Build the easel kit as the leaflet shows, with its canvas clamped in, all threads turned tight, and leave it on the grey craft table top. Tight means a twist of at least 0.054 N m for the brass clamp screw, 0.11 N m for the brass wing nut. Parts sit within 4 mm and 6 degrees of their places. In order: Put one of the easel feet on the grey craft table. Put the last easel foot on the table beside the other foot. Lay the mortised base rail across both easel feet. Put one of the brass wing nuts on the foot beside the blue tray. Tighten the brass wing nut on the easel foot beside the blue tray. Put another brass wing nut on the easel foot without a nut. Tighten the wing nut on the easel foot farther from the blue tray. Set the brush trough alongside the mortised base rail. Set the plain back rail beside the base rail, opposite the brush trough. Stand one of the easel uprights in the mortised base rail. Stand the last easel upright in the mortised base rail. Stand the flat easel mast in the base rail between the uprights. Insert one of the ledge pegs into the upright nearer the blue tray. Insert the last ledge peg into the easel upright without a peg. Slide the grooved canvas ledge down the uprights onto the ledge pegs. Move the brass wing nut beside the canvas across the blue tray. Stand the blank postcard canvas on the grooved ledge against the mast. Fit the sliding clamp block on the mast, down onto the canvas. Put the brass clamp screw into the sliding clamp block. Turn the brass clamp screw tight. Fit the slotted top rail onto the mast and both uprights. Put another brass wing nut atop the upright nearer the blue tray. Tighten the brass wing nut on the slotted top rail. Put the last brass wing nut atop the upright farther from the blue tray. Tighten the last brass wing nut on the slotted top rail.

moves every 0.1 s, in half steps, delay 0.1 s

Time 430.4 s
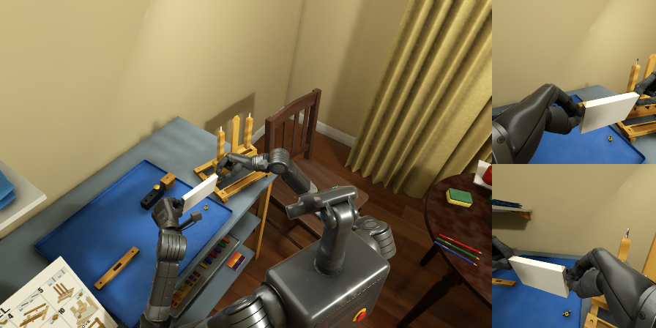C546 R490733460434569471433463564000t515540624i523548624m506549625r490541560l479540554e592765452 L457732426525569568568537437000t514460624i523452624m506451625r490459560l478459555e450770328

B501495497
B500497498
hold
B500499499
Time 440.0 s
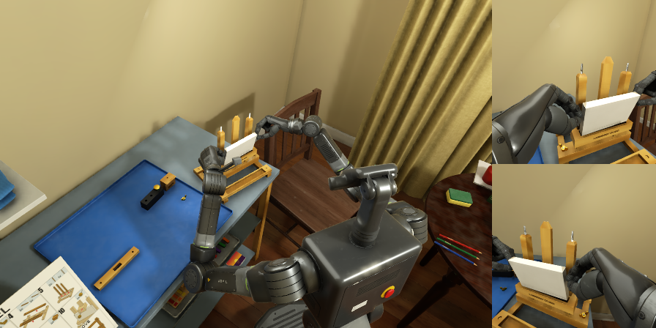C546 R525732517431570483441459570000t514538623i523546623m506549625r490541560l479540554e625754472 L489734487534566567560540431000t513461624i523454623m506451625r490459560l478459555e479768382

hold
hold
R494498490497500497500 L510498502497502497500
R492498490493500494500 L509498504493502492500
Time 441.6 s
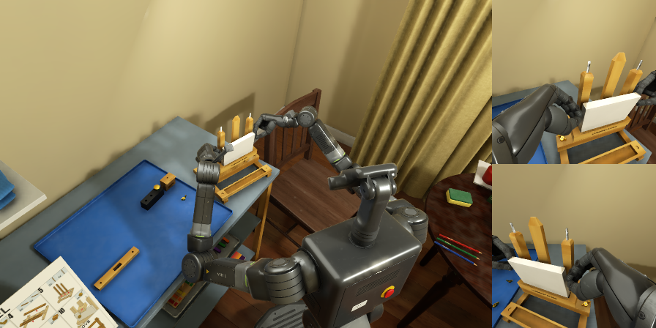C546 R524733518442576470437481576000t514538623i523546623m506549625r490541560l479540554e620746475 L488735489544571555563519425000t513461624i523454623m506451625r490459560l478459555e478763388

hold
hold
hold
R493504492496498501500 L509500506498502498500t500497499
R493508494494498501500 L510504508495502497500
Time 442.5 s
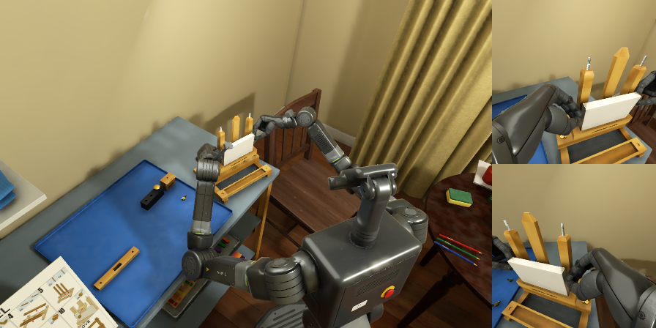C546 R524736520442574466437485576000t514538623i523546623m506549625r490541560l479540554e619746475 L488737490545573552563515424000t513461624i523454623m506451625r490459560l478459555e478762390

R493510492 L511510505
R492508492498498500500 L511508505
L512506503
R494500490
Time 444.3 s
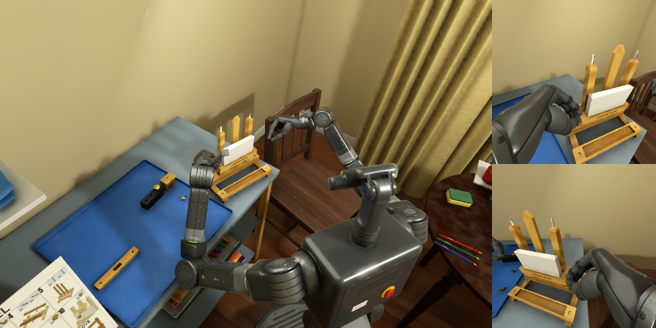C546 R543734518442574465437487576000t514539623i524550625m506549625r490541560l479540554e631750475 L485735477547576545556514418000t514460623i524450625m506451625r490459560l478459555e473761383

R614498548t499503500 L398516488499556531500
R593498541i500499500 L398534496501558533500i499501499
R569498530 L404544499500556535500
R542498515 L420546501501546533500i499501500
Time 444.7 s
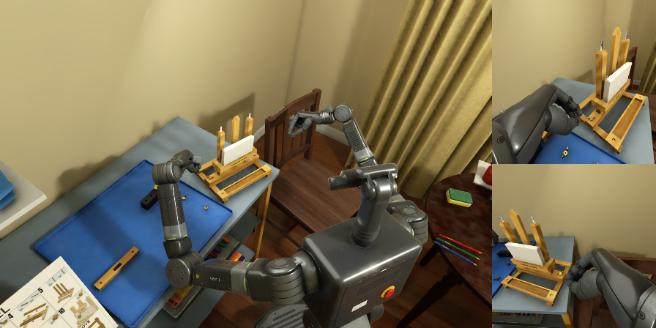C546 R563734527442573464436487576000t514540623i524550625m506549625r490541560l479540554e644749476 L465740475544586526517521404000t514460623i524450625m506451625r490459560l478459555e467753380

R519498506i499499499 L442536502498532526500
L469520501498518516500i500502500
L490506500498508508500t499497499
Ri500499500 L498500498
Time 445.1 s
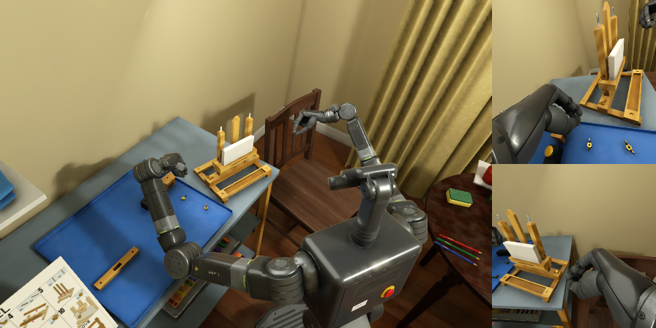C546 R567734529442574464436487576000t514540623i523549625m506549625r490541560l479540554e646749476 L454747475535592517494521402000t514460623i524451625m506451625r490459560l478459555e466746384

hold
L502498498
hold
hold
B504502505
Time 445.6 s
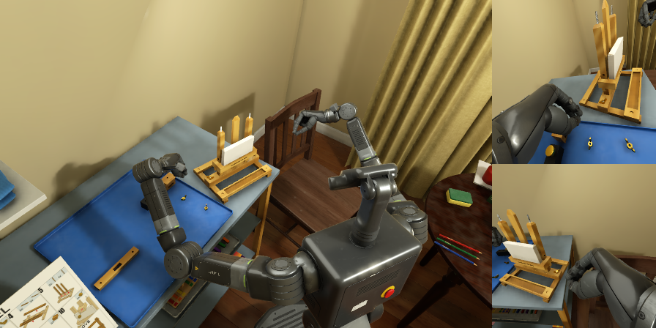C546 R567734528443574464436487576000t514540623i524549625m506549625r490541560l479540554e646749476 L454747475535592517494520402000t514460623i524451625m506451625r490459560l478459555e466746385

B514508518
B528517536
B537523548
B539524550
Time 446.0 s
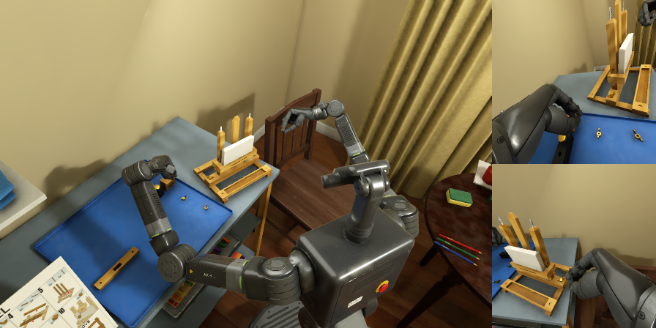C546 R550734531445573460431486571000t514540623i524549625m506549625r490541560l479540554e635749482 L441746469532593519501520402000t514460623i524451625m506451625r490459560l478459555e460746382

B533520542
L508490495502500501500t499497500 B521512527
hold
hold
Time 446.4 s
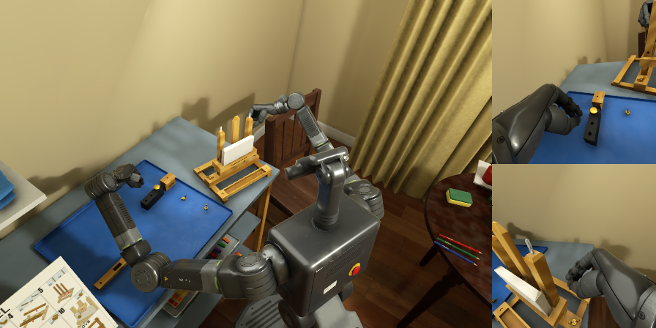C546 R517735534450574454423488563000t514540623i524549625m506549625r490541560l479540554e607749495 L416748461532592523511520403000t514460624i524451625m506451625r490459560l478459555e445746374

hold
Lt499497499
hold
Rt499503499
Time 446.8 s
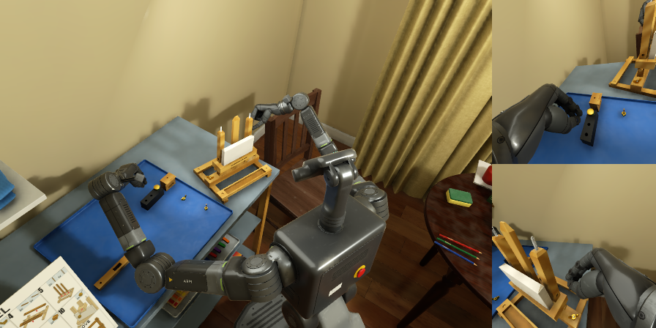C546 R520734533450574455424487564000t514540623i524549625m506549625r490541560l479540554e607749495 L419747460531592523511521403000t514460624i524451625m506450625r490459560l478459555e446746374

Lt499497499
hold
hold
hold
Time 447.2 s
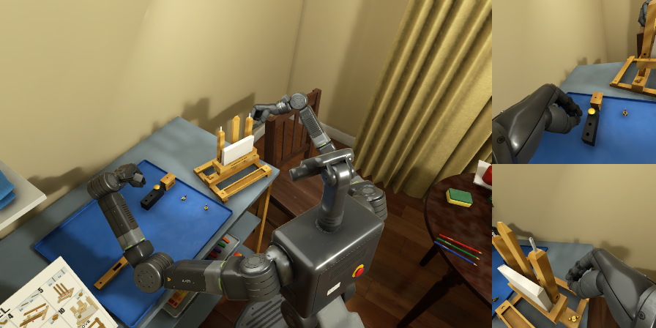C546 R520734533450574455424487564000t514540623i524549625m506549625r490541560l479540554e607749495 L418747461531592523511521403000t514460624i524451625m506450625r490459560l478459555e445746374

hold
L509502510498508504500t499499500i500499500m500499500l501501501
L518508525498516510500t498511501i501487502m501487501r500500502l501501502
L532516548494530519500t498526501i502472502m501470502r500500503l500501504
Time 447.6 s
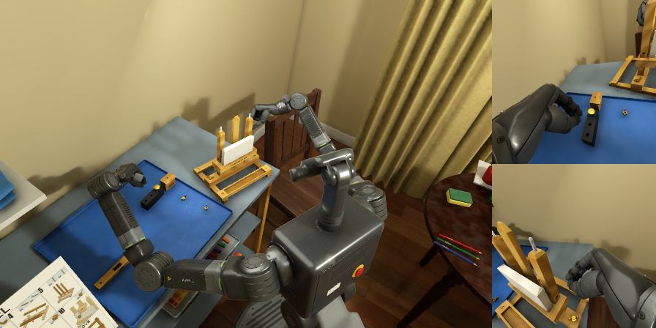C546 R520734533450574455424487564000t514540623i524549625m506549625r490541560l479540554e607749495 L419747462530593522508520402000t514460624i524450625m506449625r490459561l479460555e445746375

L542526565492542525500t500530500i501472500m500470500r500499503l500501504
L552530578490550528500i499483499m500480499r500500502
L553534581491552531500i498489498r500500502
L553532581491552531500
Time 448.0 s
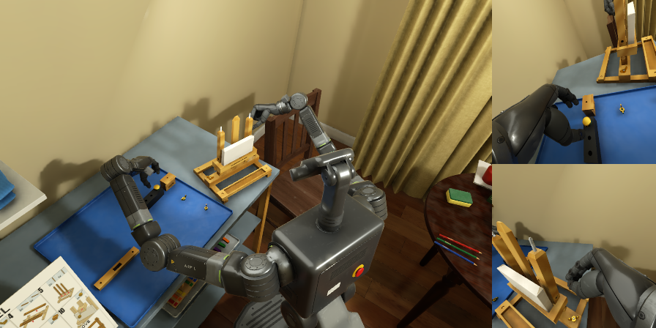C546 R520734533450574455424487564000t514540623i524549625m506549625r490541560l479540554e607749495 L427753475519598509476513404055t513489625i524421626m507418626r490459564l479461559e448741388

L550530573492548529500t501500500r500501501
L539520553494538524500
L525514534496526516500r500501501
L511506515499512508500t501500500
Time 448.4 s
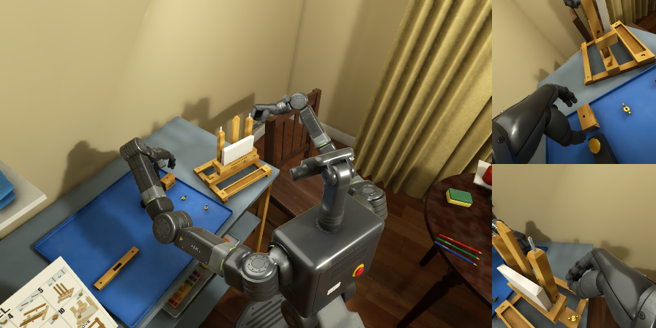C546 R520734534450574455424487564000t514540623i524549625m506549625r490541560l479540554e607749495 L434759487503600501448502414059t514491624i523416625m507417626r490459565l479461559e455733405

Lt501500500
hold
hold
hold
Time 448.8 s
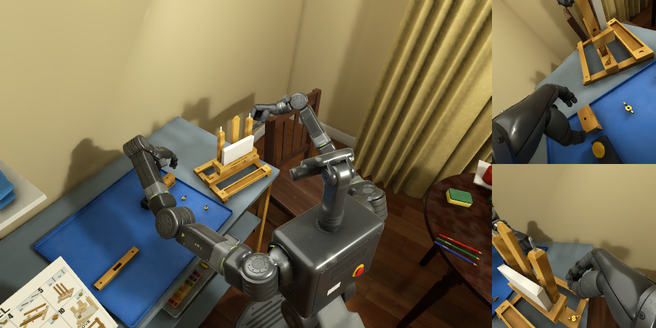C546 R520734533450574455424487564000t514540623i524549625m506549625r490541560l479540554e607749495 L435760490500600500444500417059t515490624i523416625m507417626r490460566l479461559e457730408

hold
hold
L502498496
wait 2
L503522493
L505546489
L502556490
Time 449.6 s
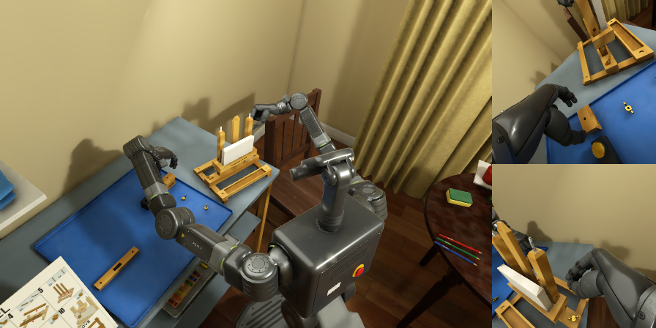C546 R520734533450574455424487564000t514540623i524549625m506549625r490541560l479540554e607749495 L435761489500600500444500417059t515490624i523416625m507417626r490460566l479461559e457732407

L500544494
L502524496
hold
L501498498
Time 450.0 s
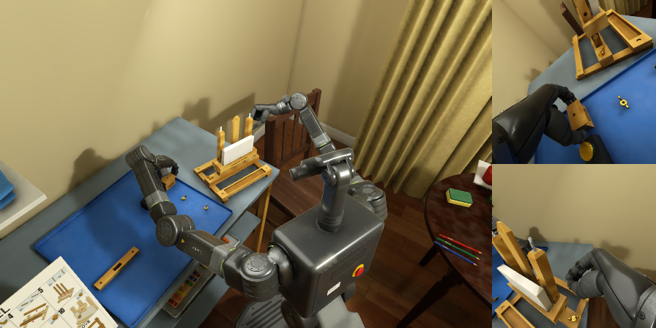C546 R520734533450574455424487564000t514540623i524549625m506549625r490541560l479540554e607749495 L436771488500600500444500417059t515490624i523416625m507417626r490460566l479461559e457738405

hold
hold
Lt500495500i500505500m500505500
hold
Li500505500m500505500
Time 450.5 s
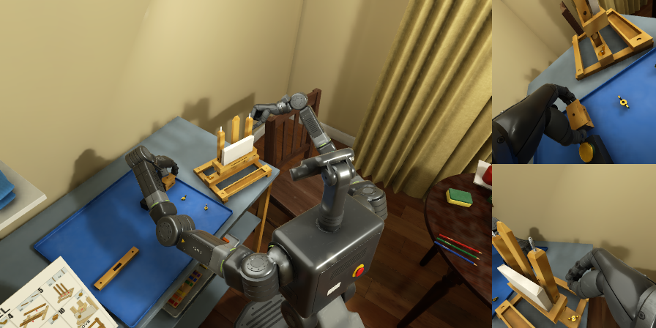C546 R520734533450574455424487564000t514540623i524549625m506549625r490541560l479540554e607749495 L436771488500600500444500417055t515488624i523419625m507419626r490460566l479461559e457738405

Lt500496500i500502500m500502499
Lt501484498i500507499m499507498r500500498l500500498
Lt502473495i499512499m499512497r500500497l501500497
Lt502470494i499514499m499514497
Lt502470493i499515498m500515496r500500497l501499497
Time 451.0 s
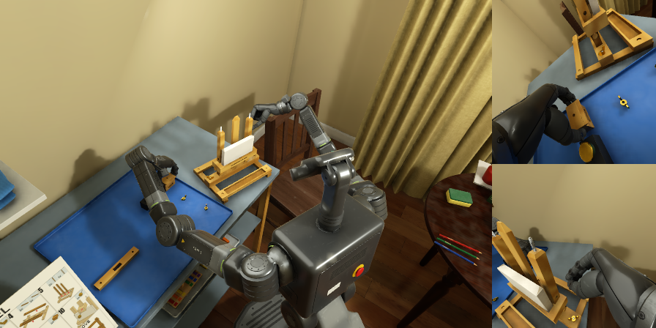C546 R520734533450574455424487564000t514540623i524549625m506549625r490541560l479540554e607749495 L436771488500600500444500417051t515486624i524420625m506420625r490460564l479461558e457738405

Li499516497m500516496r500500497
Ll500500498
Lr500500497l500500498
L502496496
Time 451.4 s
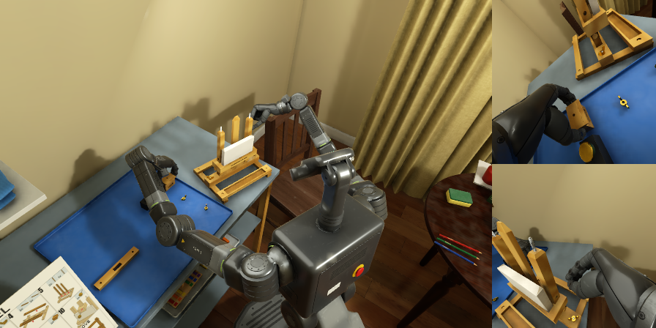C546 R520734533450574455424487564000t514540623i524549625m506549625r490541560l479540554e607749495 L436771488500600500444500417050t515486624i524421625m507421625r491460561l479460555e457738405

L502490496m499515496r500499497l500499498
L502478496
L502452494500498500500
L502430490500492500500r499499499l500499499
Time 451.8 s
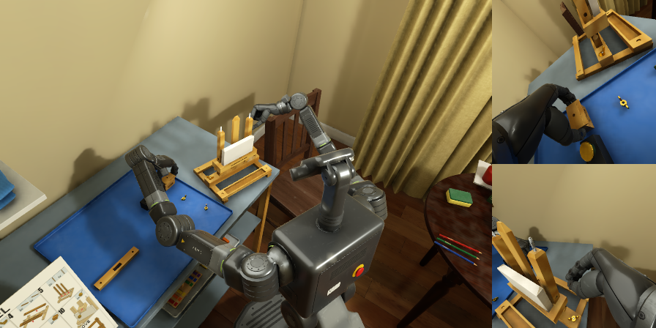C546 R520734533450574455424487564000t514540623i524549625m506549625r490541560l479540554e607749495 L436770488500600500444500417050t515486624i524421625m506421625r491459558l479460552e457737405

L506418476498478499500
L508418460496462500500
L512430446494446500500t503470493r500499499l500499499
L514444445494436500500e471520440
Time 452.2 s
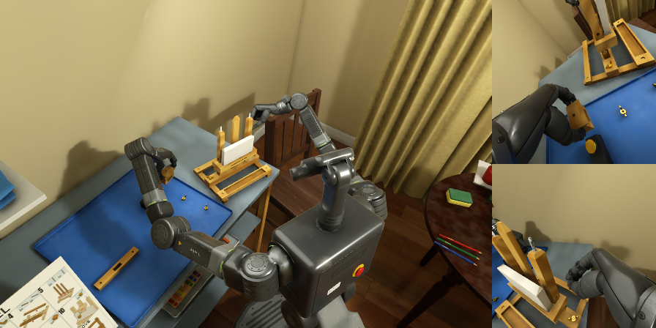C546 R520734534450573455424487564000t514540623i524549625m506549625r490541560l479540554e607749495 L436755484500600498456499410050t515486624i524421625m506421625r490458557l478459552e453736401

L514460450496428500500
L515472454497428501500
L515486459500428500500
L512502460502428501500
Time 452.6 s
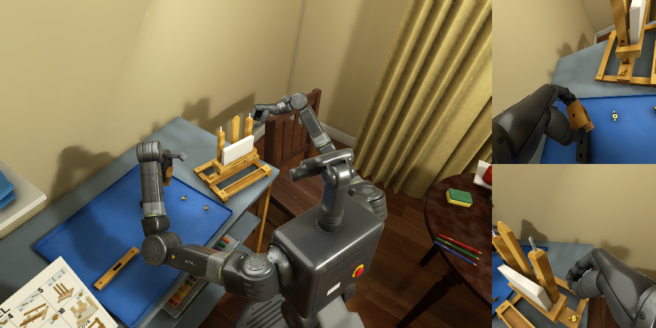C546 R520734533450574455424487564000t514540623i524549625m506549625r490541560l479540554e607749495 L439746474500600496502496400050t515486624i524421625m506421625r490458556l478458551e448741389

L510524456502428501500
L508540456504428502500
L504556454504428502500
L501566455503432503500
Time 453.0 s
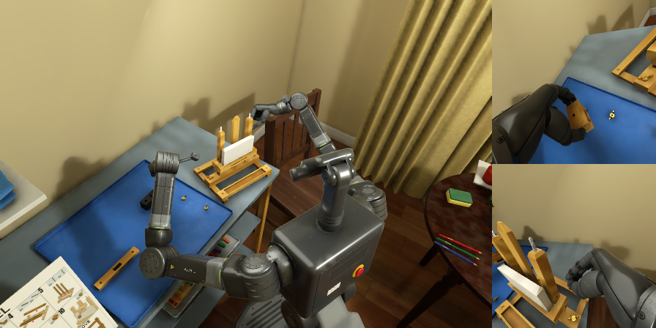C546 R520734533450574455424487564000t514540623i524549625m506549625r490541560l479540554e607749495 L441749467501600498544497410050t515486624i524421625m506421625r490458556l478458551e448747382

L500572463501442503500
L500566474502456501500
L499554487500476500500
L500540494500490500500
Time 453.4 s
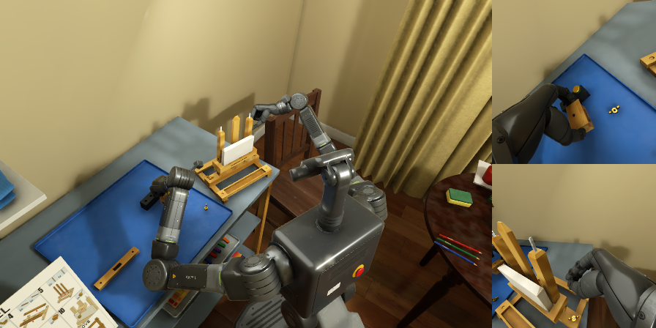C546 R520734533450574455424487564000t514540623i524549625m506549625r490541560l479540554e607749495 L440764458500600500580501440050t515486624i524421625m506421625r490458556l478458551e451756376

L501524498
L503512499
L501504498
L501500498
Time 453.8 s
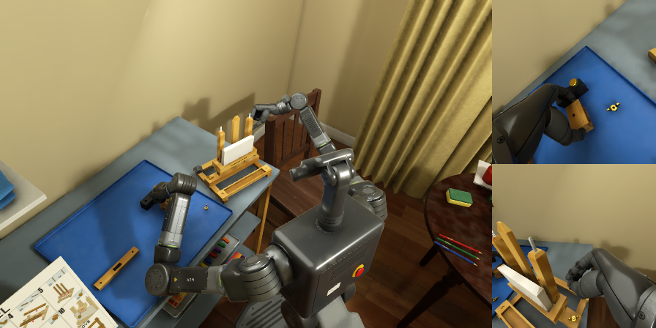C546 R520734533450574455424487564000t514540623i524549625m506549625r490541560l479540554e607749495 L440771458500600500583501444050t515486624i524421625m506421625r490458556l478458551e452759374

hold
hold
Lt501484498i499508499m500508499
Lt500501500i500501500m500501500
Li500499500m500499500
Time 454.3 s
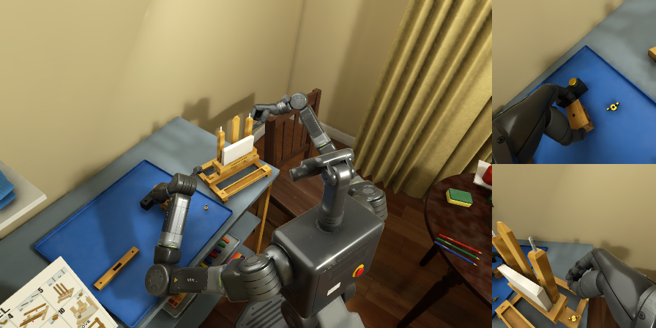C546 R520734533450574455424487564000t514540623i524549625m506549625r490541560l479540554e607749495 L440771458500600500583501444051t515487624i524421625m507421625r490458556l478458551e452759374

Lt500501500i500498500m500498500
Lt500501500i500497500m500498500
Lt500502500i500497500m500497500
Lt500507500i500493500m500493500r500500503l500502503
Lt500505500i500495500m500495500r500501504l500501503
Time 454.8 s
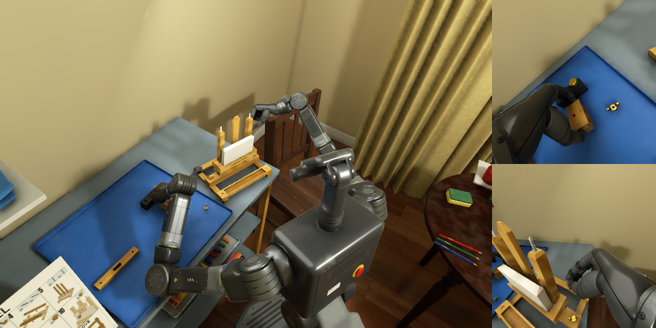C546 R520734533450574455424487564000t514540623i524549625m506549625r490541560l479540554e607749495 L440771458500600500583501444058t515490624i524417625m507417625r490458556l478458551e452759374

Lt500503500r500503505l501502505
Lr500501505l500501503
Lr500500504l500500503
Lt500499500r500499503l500500503
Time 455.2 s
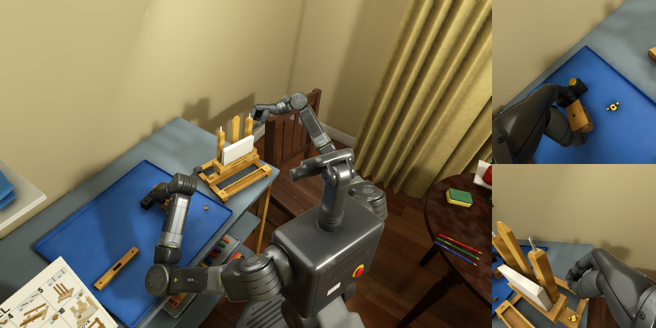C546 R520734533450574455424487564000t514540623i524549625m506549625r490541560l479540554e607749495 L440771458500600500583501444067t515495624i524413625m507413625r490460563l478460556e452759374

L501494498r500500502l500500502
L501486498r500500502
L501470498l501500501
L503454499
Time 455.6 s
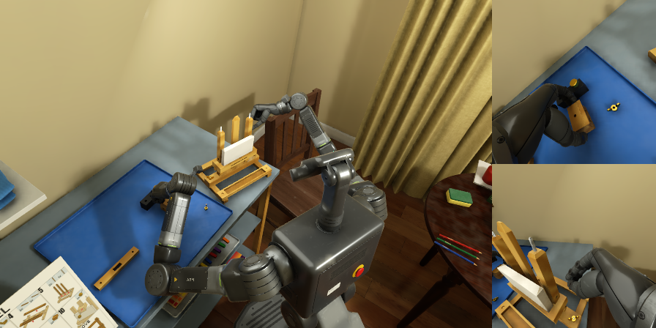C546 R520734533450574455424487564000t514540623i524549625m506549625r490541560l479540554e607749495 L440769458500600500583501444066t515494624i524413625m507413625r490459565l478460558e452759374

L503448499
L503456499l500501501
L501470498
hold
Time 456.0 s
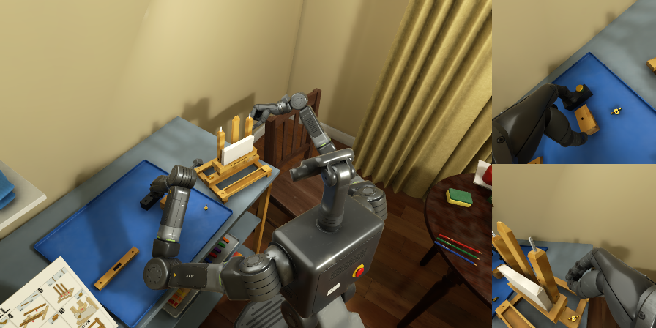C546 R520734533450574455424487564000t514540623i524549625m506549625r490541560l479540554e607749495 L441761458500600501583501444066t515494624i524413625m507413625r490459566l479461559e451755378

L499494497
hold
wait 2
Le498492499
Le485474489
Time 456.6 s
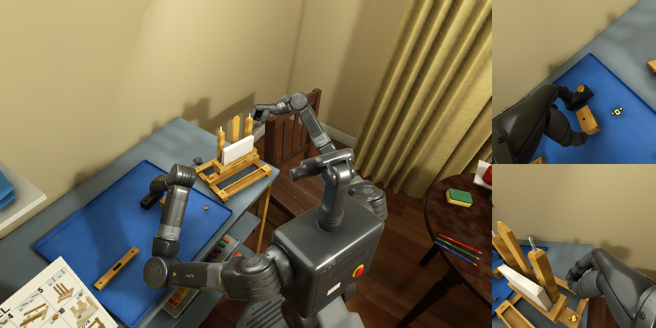C546 R520734533450574455424487564000t514540623i524549625m506549625r490541560l479540554e607749495 L440760458500600500583500444066t515494624i524413625m507413625r490459566l479461560e450755378

L503496499e474456480
Le470446479
Le472442478
Le474442478
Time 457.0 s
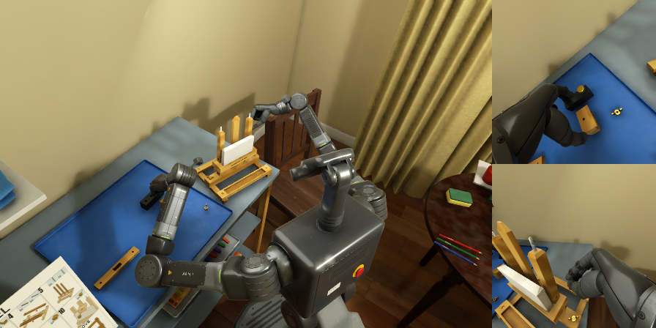C546 R520734533450574455424487564000t514540623i524549625m506549625r490541560l479540554e607749495 L441760458499600500583501444066t515494624i524413625m507413625r490459566l479461560e446747375

Le477440482
Le481442483
Le484442487
L501498498e489452491
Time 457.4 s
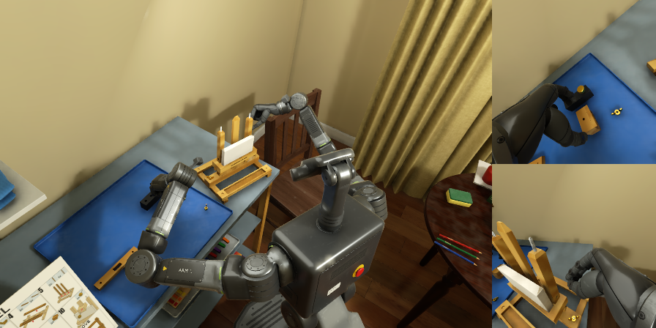C546 R520734533450574455424487564000t514540623i524549625m506549625r490541560l479540554e607749495 L441760458499600500583501444066t515494624i524413625m507413625r490459566l479461560e441735371

Le493474495
hold
L501498498
hold
hold
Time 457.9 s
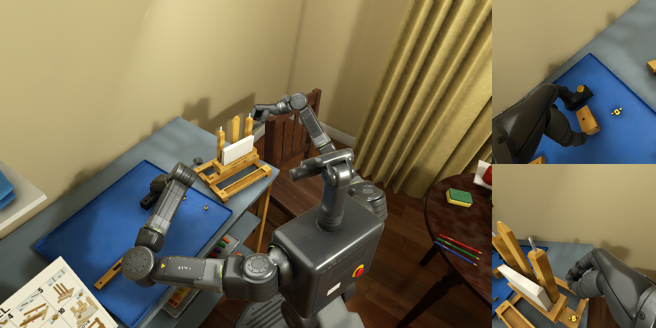C546 R520734533450574455424487564000t514540623i524549625m506549625r490541560l479540554e607749495 L441760458500600500583501444066t515494624i524413625m507413625r490459566l479461560e440729369

L494478493520500478500
L487468490541498459500
L489494489560498456500
L500532494564498466500
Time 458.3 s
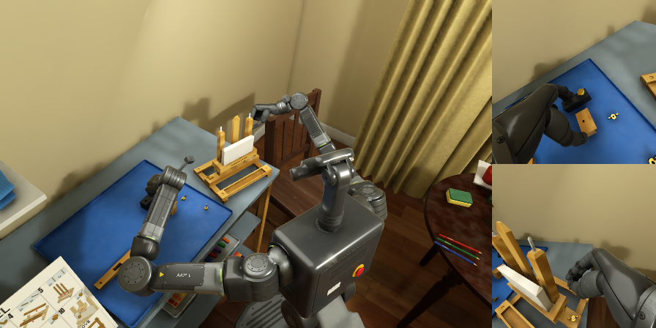C546 R520734534450573455424487564000t514540623i524549625m506549625r490541560l479540554e607749495 L440756458517597518583496444066t515494624i524413625m507413625r490459566l479461560e439730362

L506534496545500480500
L505512498
hold
hold
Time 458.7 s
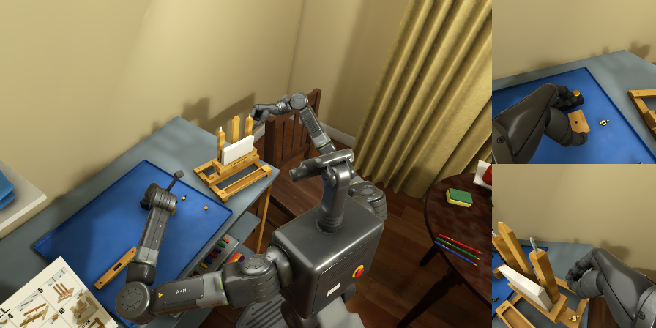C546 R520734533450574455424487564000t514540623i524549625m506549625r490541560l479540554e607749495 L440761458528586542583500444066t515494624i524413625m507413625r490459566l479461560e441735346

hold
L505518498
L505538498500498500500
L504546500
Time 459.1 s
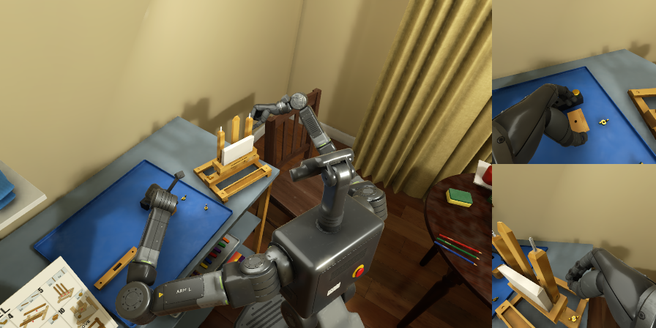C546 R520734533450574455424487564000t514540623i524549625m506549625r490541560l479540554e607749495 L441764458528587541583500444066t515494624i524413625m507413625r490459566l479461560e441735346

L502540501
L503536499e503506499
L503530499
L501516498
